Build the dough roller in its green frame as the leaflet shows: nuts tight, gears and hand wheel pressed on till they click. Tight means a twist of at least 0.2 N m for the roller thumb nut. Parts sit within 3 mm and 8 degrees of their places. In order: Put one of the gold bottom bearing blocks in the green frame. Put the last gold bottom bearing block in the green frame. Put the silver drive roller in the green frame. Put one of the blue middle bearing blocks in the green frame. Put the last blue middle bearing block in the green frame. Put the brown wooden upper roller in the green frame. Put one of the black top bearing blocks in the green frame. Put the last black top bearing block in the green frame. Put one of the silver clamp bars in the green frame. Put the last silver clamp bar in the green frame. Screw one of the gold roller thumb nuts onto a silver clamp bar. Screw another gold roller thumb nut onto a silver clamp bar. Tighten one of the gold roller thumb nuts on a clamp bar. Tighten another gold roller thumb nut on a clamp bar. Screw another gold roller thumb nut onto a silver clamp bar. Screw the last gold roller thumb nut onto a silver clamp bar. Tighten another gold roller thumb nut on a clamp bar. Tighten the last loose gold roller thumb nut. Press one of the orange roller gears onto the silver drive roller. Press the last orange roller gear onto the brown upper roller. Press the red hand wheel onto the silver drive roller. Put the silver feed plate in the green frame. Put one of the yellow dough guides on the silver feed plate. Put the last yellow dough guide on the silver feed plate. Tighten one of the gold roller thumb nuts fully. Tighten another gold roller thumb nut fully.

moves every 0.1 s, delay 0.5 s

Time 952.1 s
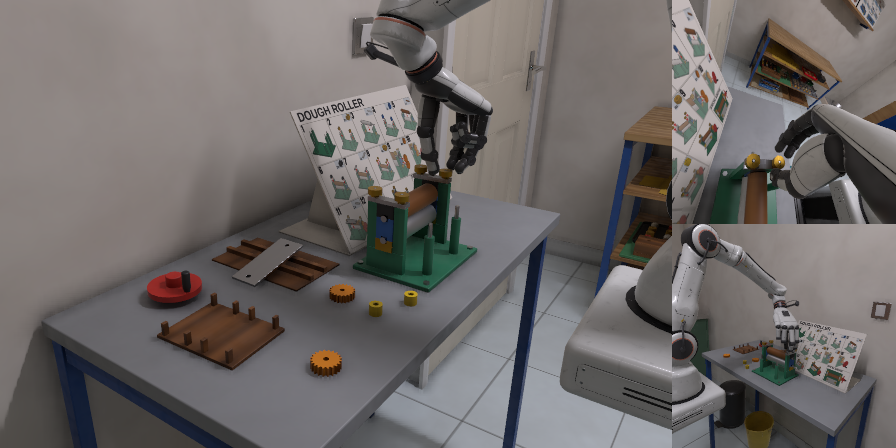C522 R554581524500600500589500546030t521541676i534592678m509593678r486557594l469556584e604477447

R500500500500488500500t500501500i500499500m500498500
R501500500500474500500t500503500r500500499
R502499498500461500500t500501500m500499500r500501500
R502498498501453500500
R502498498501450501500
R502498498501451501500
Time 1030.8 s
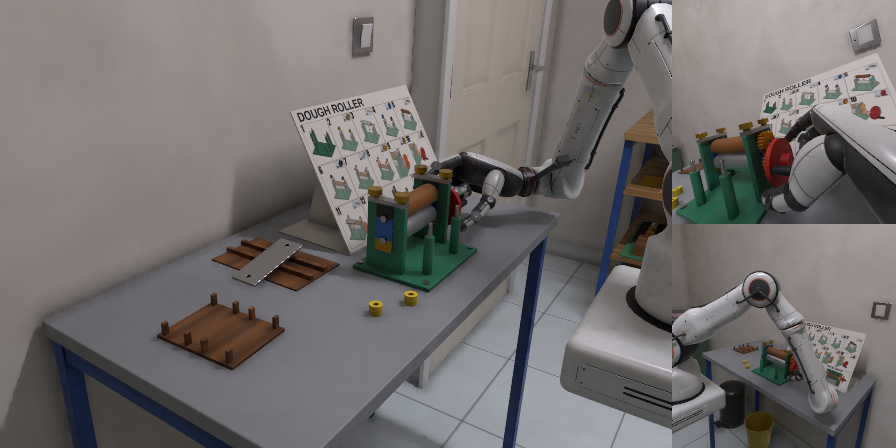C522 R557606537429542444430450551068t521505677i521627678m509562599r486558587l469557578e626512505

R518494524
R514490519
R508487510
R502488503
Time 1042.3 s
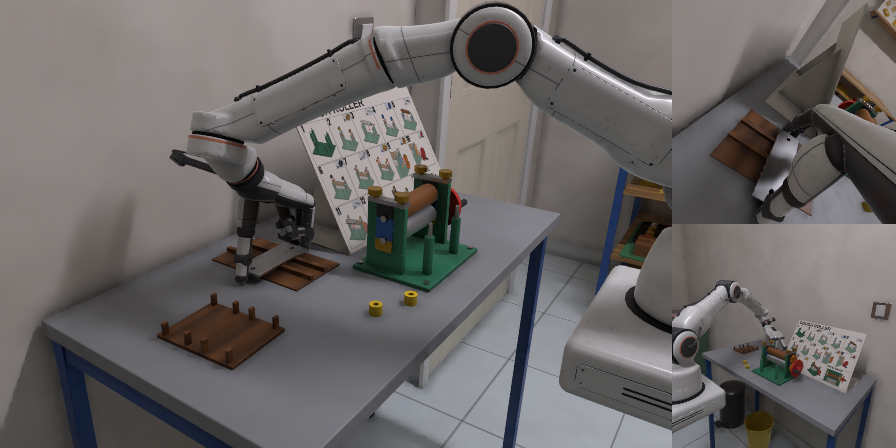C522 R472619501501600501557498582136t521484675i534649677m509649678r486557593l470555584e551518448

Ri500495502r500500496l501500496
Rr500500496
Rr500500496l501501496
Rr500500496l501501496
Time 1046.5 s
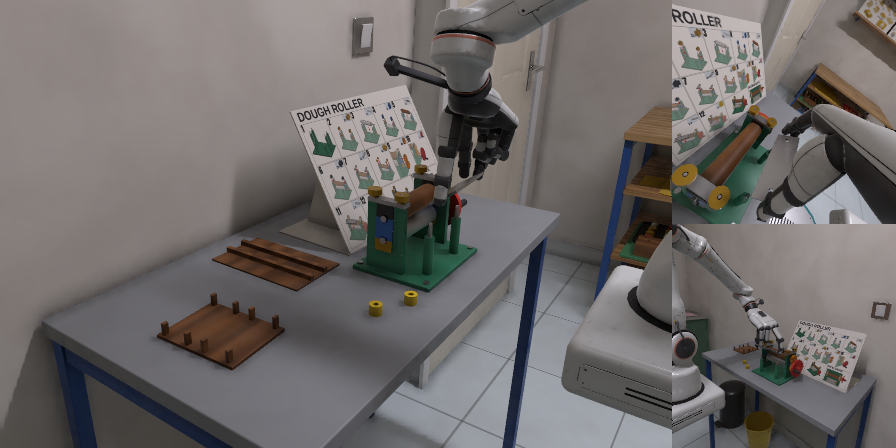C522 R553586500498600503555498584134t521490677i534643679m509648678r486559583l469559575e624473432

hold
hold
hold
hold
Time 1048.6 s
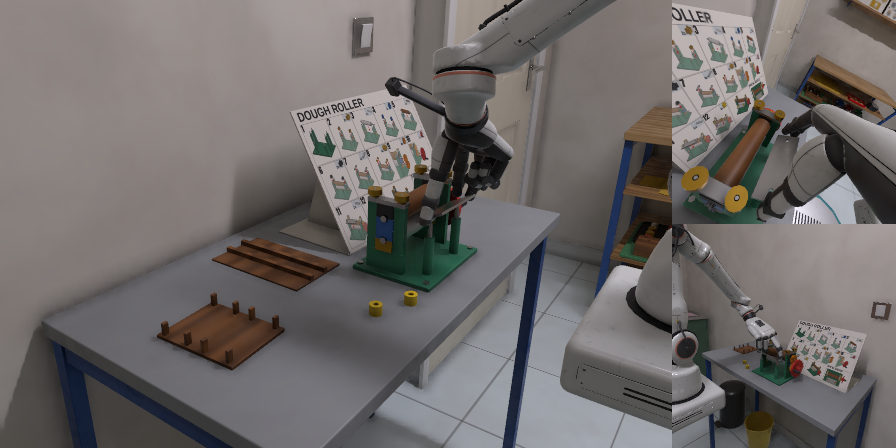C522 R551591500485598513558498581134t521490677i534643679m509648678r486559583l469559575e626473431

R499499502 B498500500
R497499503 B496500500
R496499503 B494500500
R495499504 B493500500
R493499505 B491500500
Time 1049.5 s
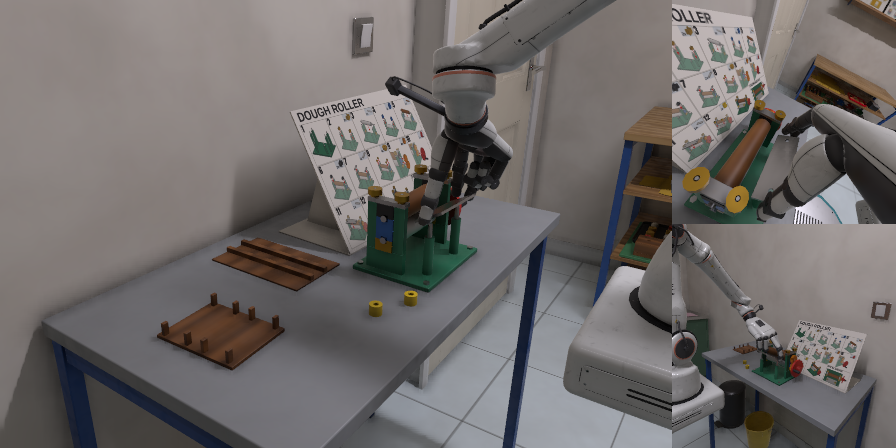C522 R551591500484598513559499581134t521490677i534643679m509648678r486559583l469559575e626473430

R488499509 B484500500
R488499509 B484500500
R487499510 B484500500
R487499509 B484500500
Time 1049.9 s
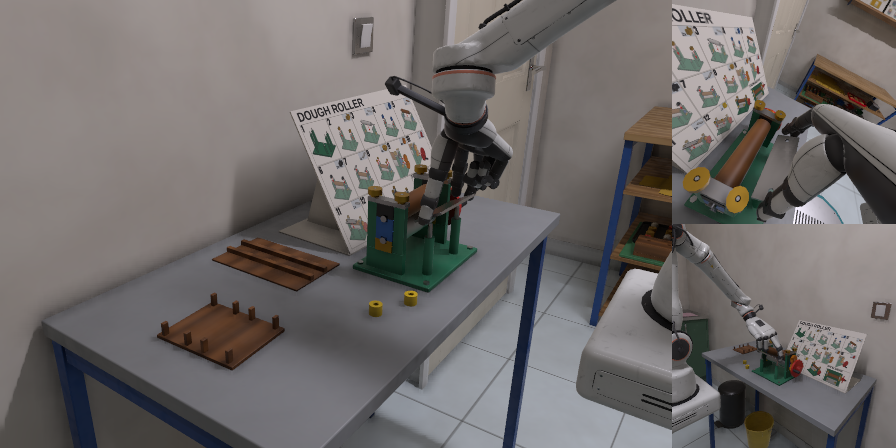C522 R551591500485598513559499581134t521490677i534643679m509648678r486559583l469559575e625473429

R488499509 B485500500
R489499508 B485500500
R489499508 B485500499
R490499508501500501500 B486500499
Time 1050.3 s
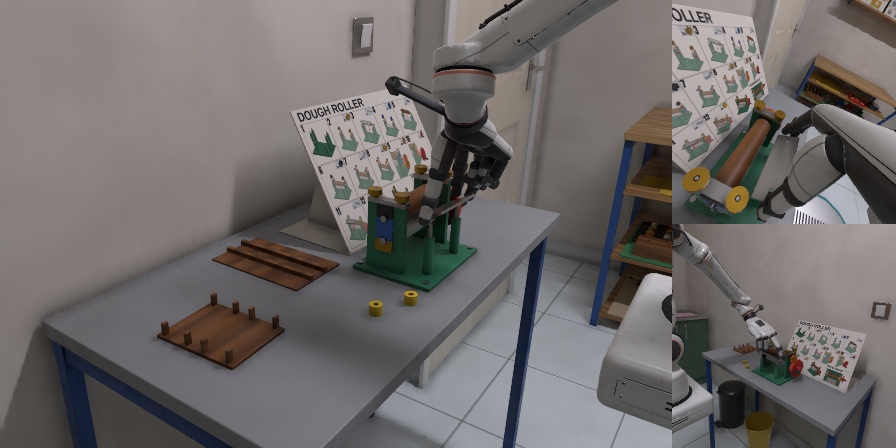C522 R551591500485598513559499581134t521490677i534643679m509648678r486559583l469559575e625474428

R490499508 B487500500
R491499507 B488500501
R493499506 B490500500
R494499504 B492500500
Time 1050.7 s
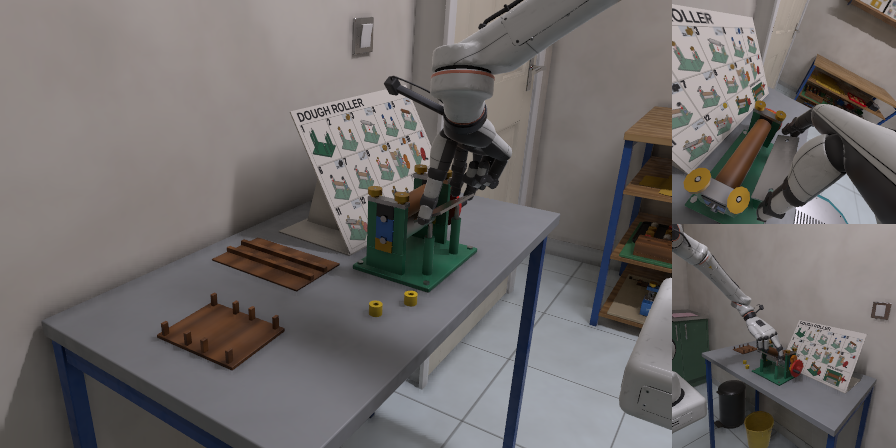C522 R551591500485598513559499581134t521490677i534643679m509648678r486559583l469559575e626475427

R495499504 B493500500
R497499503 B495500500
B497500500
hold
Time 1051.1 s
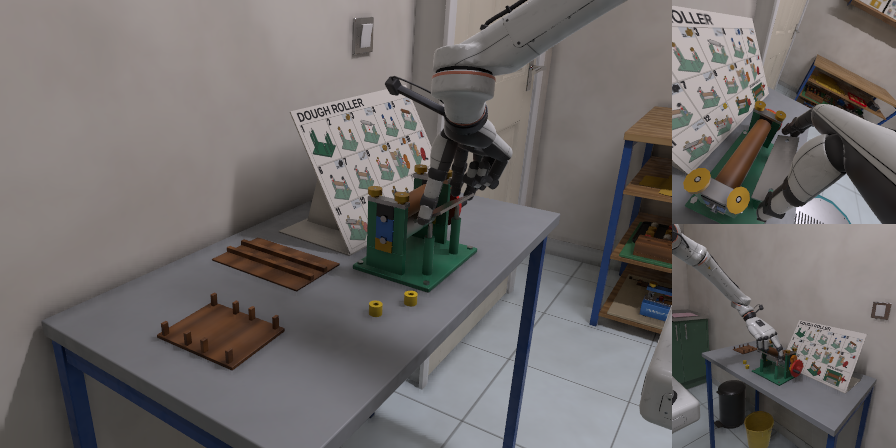C522 R551591500484598513559498581134t521490677i534643679m509648678r486559583l469559575e626476425

hold
R501499500501500501500
R502500498503500503500
R504500497505500506500
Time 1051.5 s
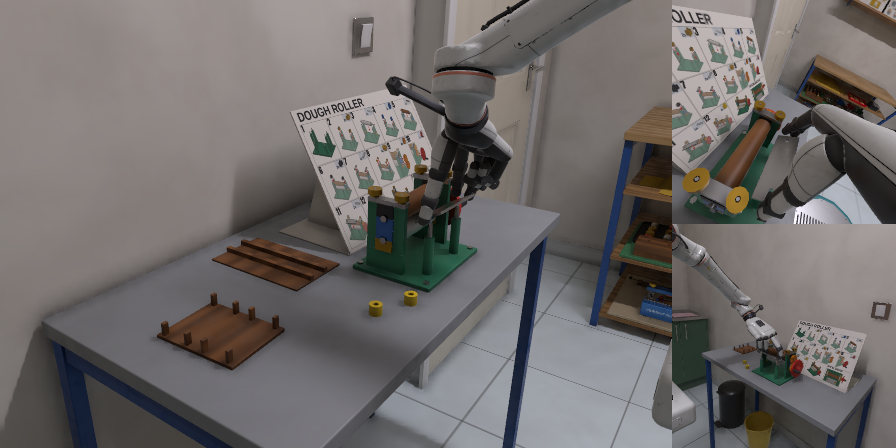C522 R551591500484598513559498581134t521490677i534643679m509648678r486559583l469559575e626477425

R505500496506500508500
R505499496506500508500
R505500496506501508500
R505500497507501508500
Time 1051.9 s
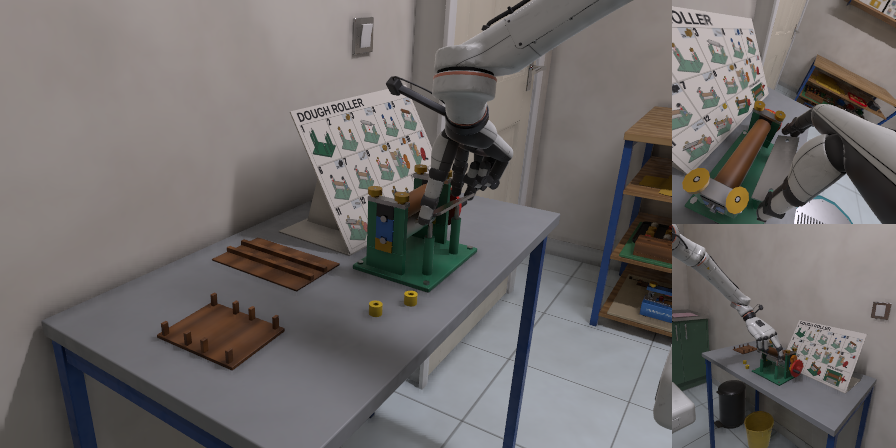C522 R551591500483597515559498581134t521490677i534643679m509648678r486559583l469559575e627476424

R505501497507500508500
R505501497507500508500
R505501496506501508500
R504501496506501508500
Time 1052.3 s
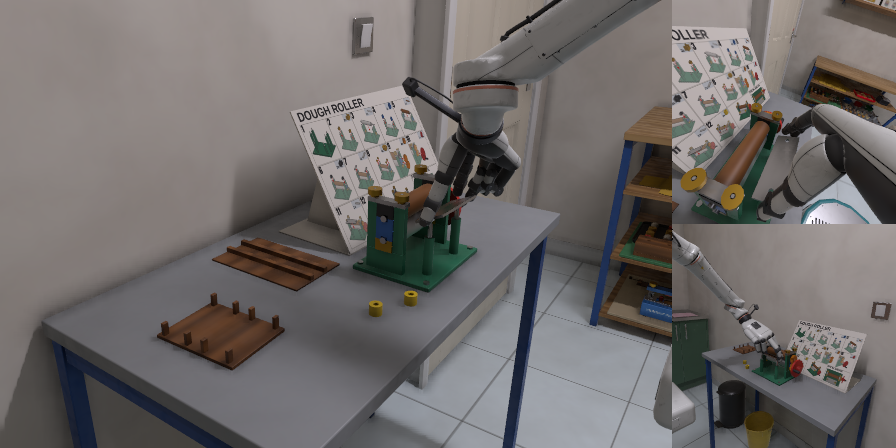C522 R552591499472593523559497581134t521490677i534643679m509648678r486559583l469559575e632475421

R503502498505500506500
R502503499503500503500
R502503500
R501503500
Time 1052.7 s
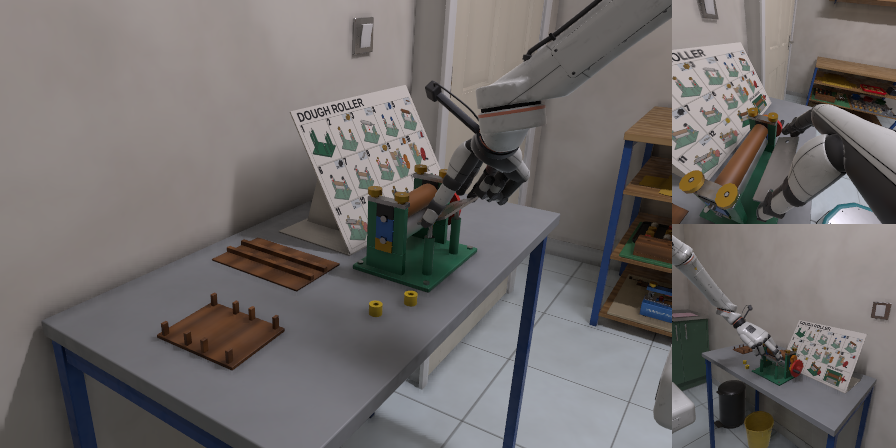C522 R553592498462586533560496580134t521490677i534643679m509648678r486559583l469559575e636474419

R501503500
R501503500500500501500
hold
hold
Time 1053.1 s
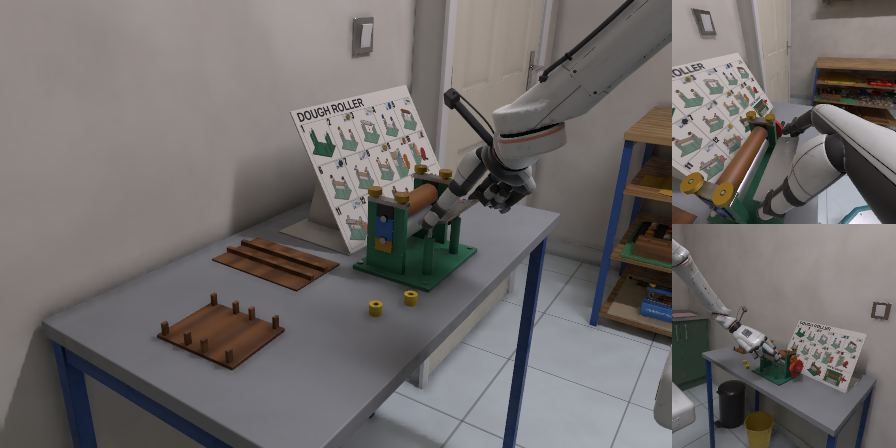C522 R553593498456581538560496580134t521490677i534643679m509648678r486559583l469559575e636474419

hold
R499499501
R498499502
R497500503
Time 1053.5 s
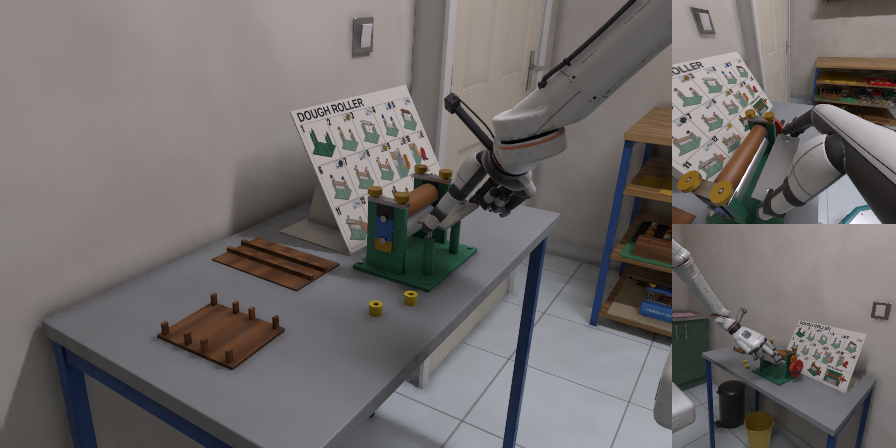C522 R554594498455581538560496580134t521490677i534643679m509648678r486559583l469559575e635474419

R497500503
R498500502
R499500502
R500500501500499500500
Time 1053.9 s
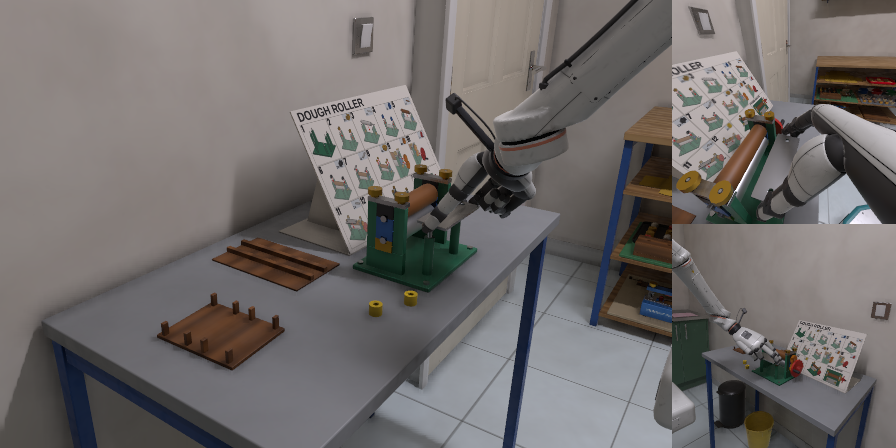C522 R553594498455581538560496580134t521490677i534643679m509648678r486559583l469559575e635474420

R501501500
R501502500t500505501m500497501
R500503500
R500504500
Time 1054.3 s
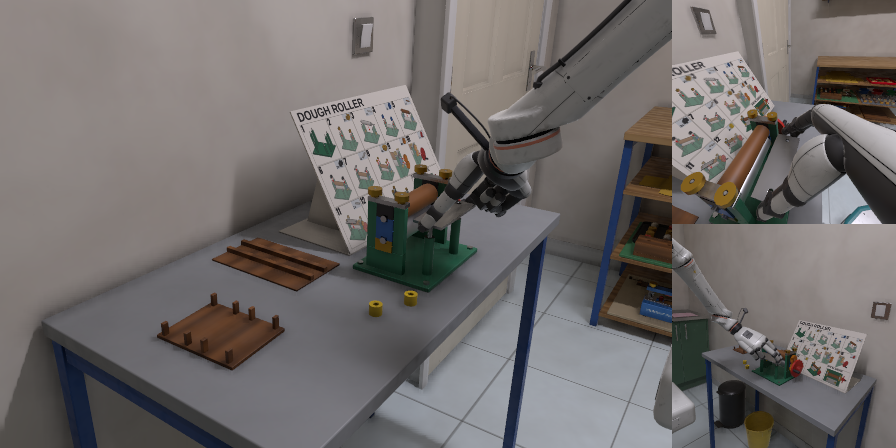C522 R552594499455581538560496580134t521490677i534643679m509648678r486559583l469559575e633475420

R501503499
R501502499
hold
hold
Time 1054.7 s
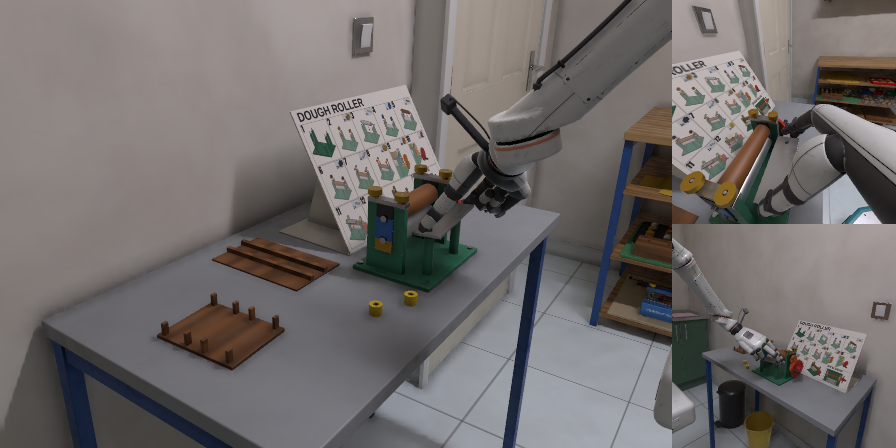C522 R552595499455581538560496580128t521495678i534643679m509646678r486559583l469559575e633475421

Rm500498500
hold
R500500501498500500500
R500500501497500499500
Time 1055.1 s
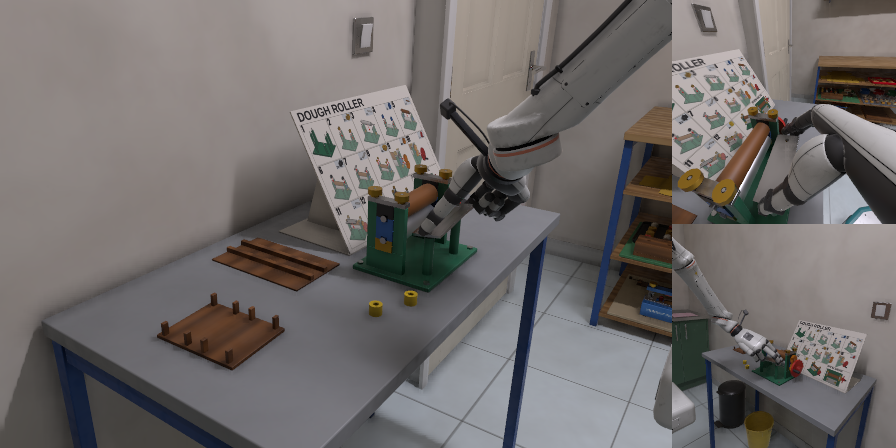C522 R552596499455581538560496580127t521496678i534643679m509646678r486559583l469559575e632475421

R500500501496500498500
R499501501495500498500m500498500
R499501501495500499500
R500502501495500499500t500501500
R500501501496500499500t500494499i499495501r500498507l501498506
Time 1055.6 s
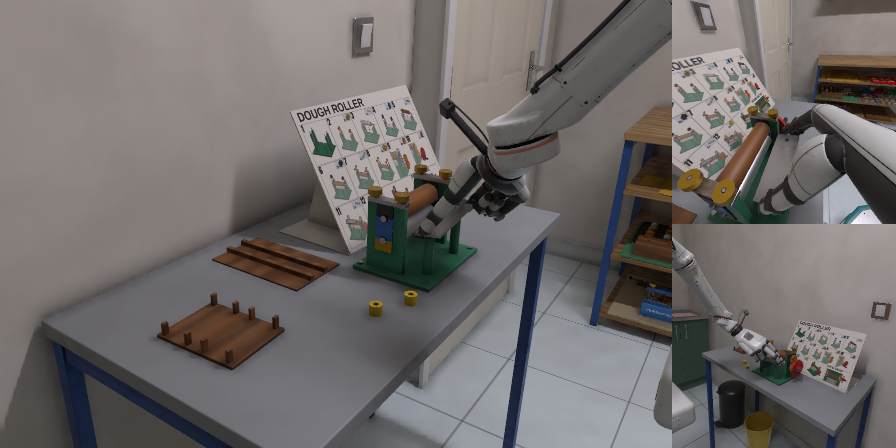C522 R552597499455582536560497580127t521496678i534643679m509645678r486559583l469559575e632475421

R499501501496500498500
R499502500495500498500i499494501
R499503500495500499500i499499499r500500503l500500502
Ri498493500r500500503l500500502
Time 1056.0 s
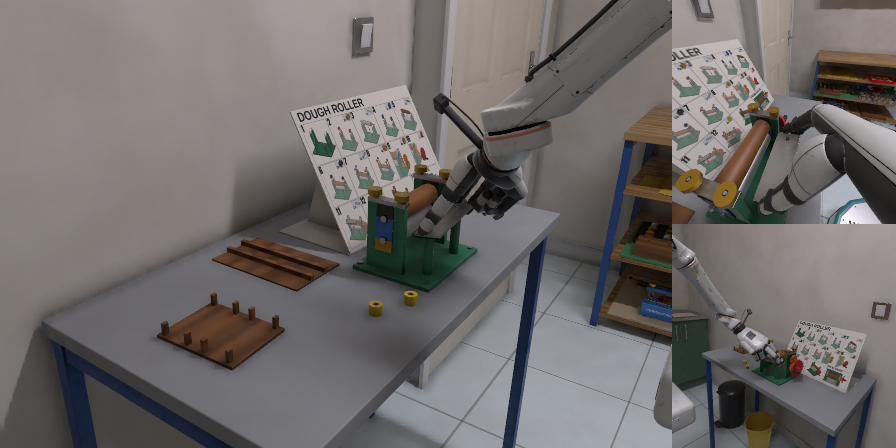C522 R552597500458585531560501580127t521496678i535646678m509644678r486559583l469559575e633475421

Ri498500498r500500503l500500502
R500502498498500500500i498497498r500500503l500500502
Ri498500499l500499502
Ri499501499
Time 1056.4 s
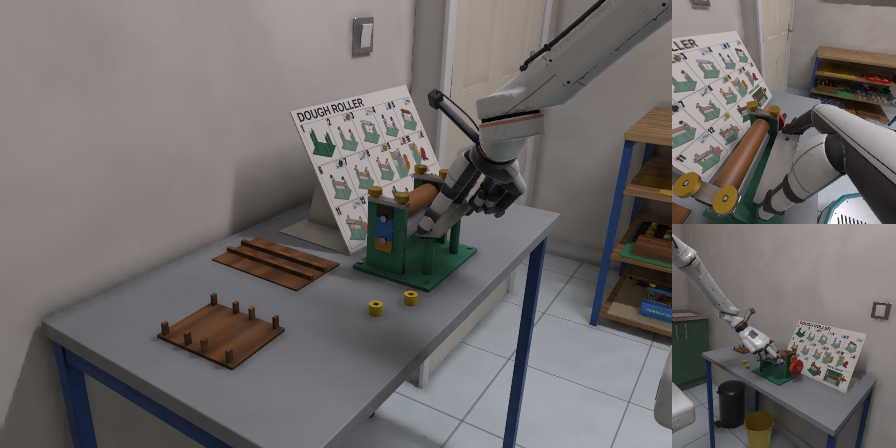C522 R552597500460588527561504579132t521490677i535644678m509644678r486557590l470556581e632475422

Ri499502499l501499501
R501500500t500497499i499498502m500502500
R501500501t501494498i499501502m500506500
R502500502i500499502
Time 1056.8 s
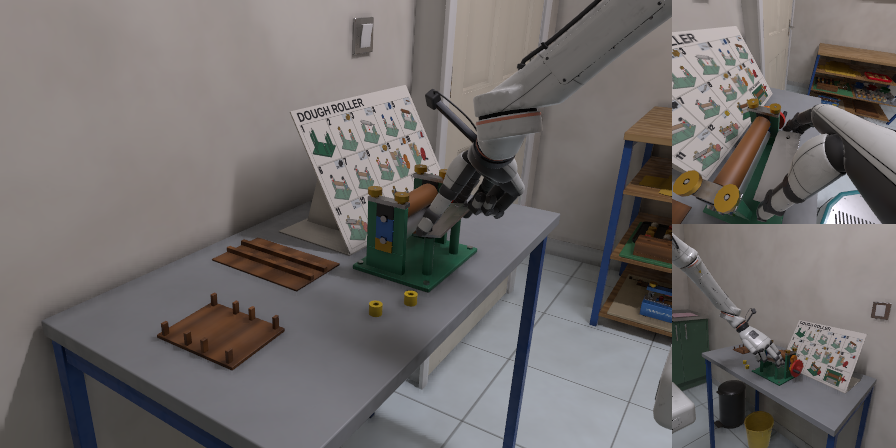C522 R551598500460588525561505579133t521490677i534646676m509644678r486557594l469556584e632475422

R502499502i500498501
R502499502t500499500i501499501
Ri501501500
hold
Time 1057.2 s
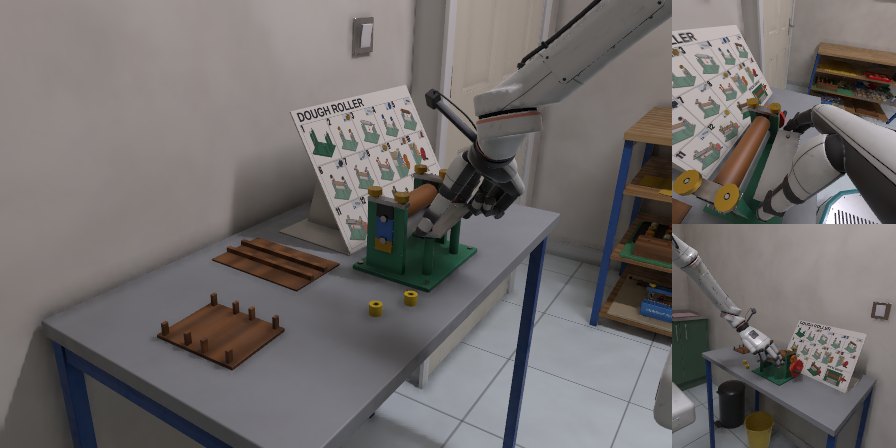C522 R551598500460588525561505579136t521488676i533649676m509646678r486557594l470555585e632475422

hold
R501498500
R501492500
R501486500t500502501i500497501m500497500
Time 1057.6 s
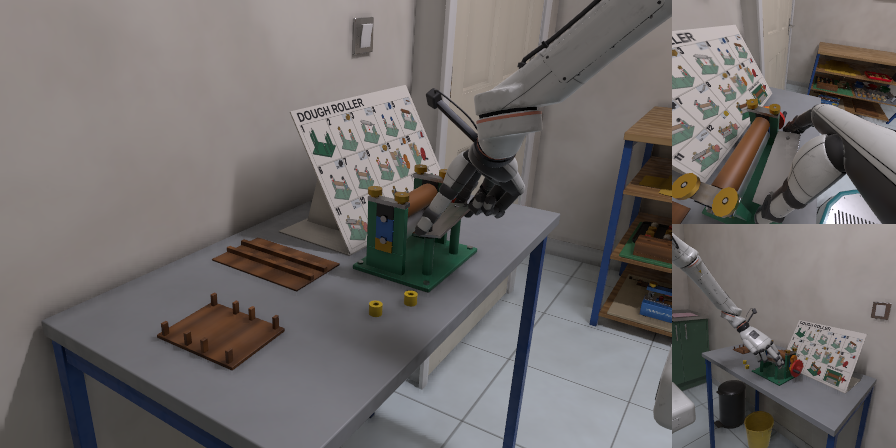C522 R552598501460588525561505579136t521484675i533648677m509649678r486557594l470555585e632475422

R501482500500500499500t500508502i500492501m500491500
R500483500499499498500t500513502i500488501m500488500
R499489501497499496500t500513501i500489500m500489500
R499494501496499493500i500490500m500502500
R499498502496500492500i500490500
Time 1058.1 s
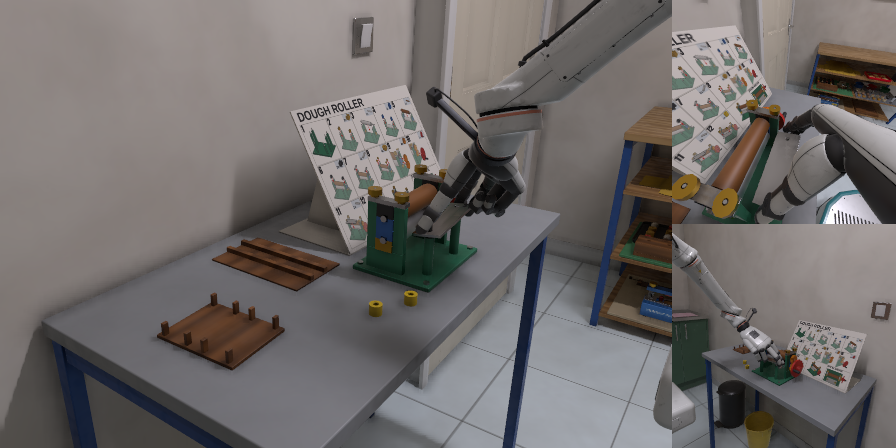C522 R552596501460588525561505579136t521484675i534648677m509649678r486557594l470555585e634475421

R499498501496500492500i500490500
R499499501496499492500t500502498i500490500
R499498501495499492500t500508500i500490500
R499499502495499492500t500510500i500490500
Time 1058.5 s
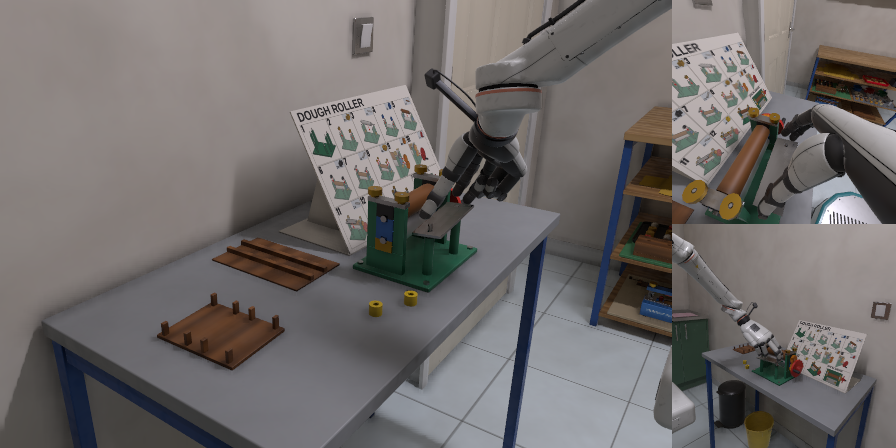C522 R552590501464591522560505580117t521497677i533634678m509637678r486557594l470555585e635474421

R499498502496499493500t500510500i500489500
R500498501496499492500t500509500i500488500
R499498501496499492500t500509500i500489500
R499499501496499492500t499508500
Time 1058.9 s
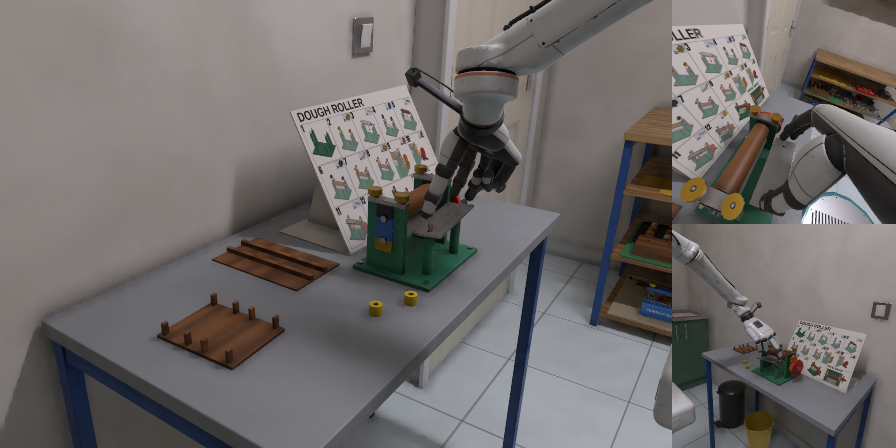C522 R552590501476596516560502580109t522502677i533621679m509644678r486557594l470555585e630475423

R499499502496500493500t499508500
R499499502496500493500t500508500
R499499501496499493500t500508500
R500499500497499496500t500508500
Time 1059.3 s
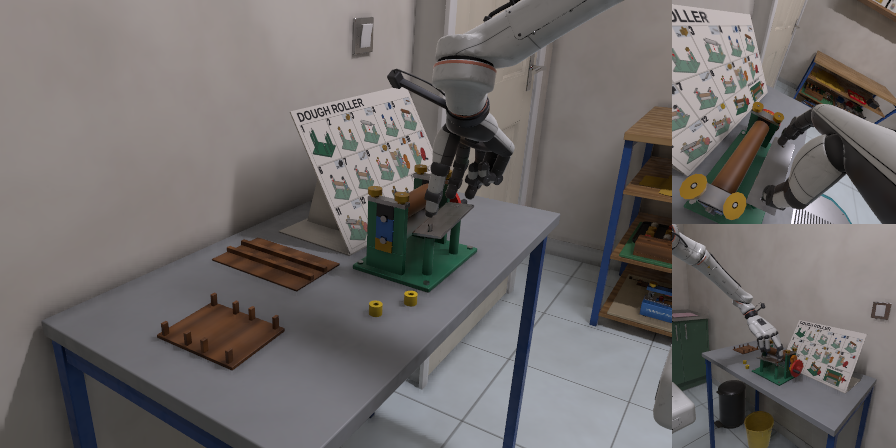C522 R552590501487599509559501581089t522515677i533606679m509644678r486557594l470555585e625477426

R501500500t500503499i500496499m500495500r500500498l500500499
Rt500498500i500500499m500498500r500499500l500501500
R501500500t500502500m500494500l500501500
R501501500t500501500m500490500r500500501l500500501
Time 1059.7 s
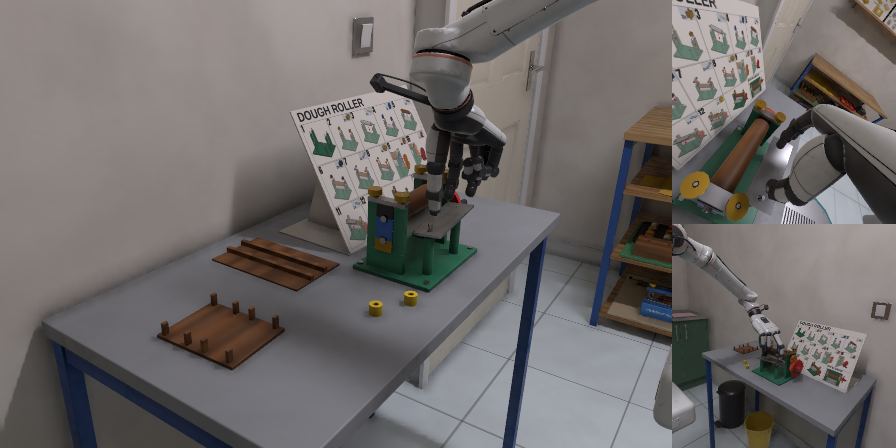C522 R552589501499600502559499581076t521525677i533601679m509644678r486557594l470555585e619479429

Rt500502500m500488500
R501500499t500501500m500488500
R501500499m500488500
Rm500488500
